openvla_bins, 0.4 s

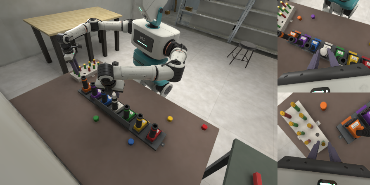R -472 -164 1053, 5 70 72, 13 71 -69, 36. L -140 12 777, -4 35 94, 99 16 -2, 33. Base. Camera 747, 9 -71 -70

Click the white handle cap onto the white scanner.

127 130 130 128 128 128 73 126 142 142 128 128 128 0 128 128 128
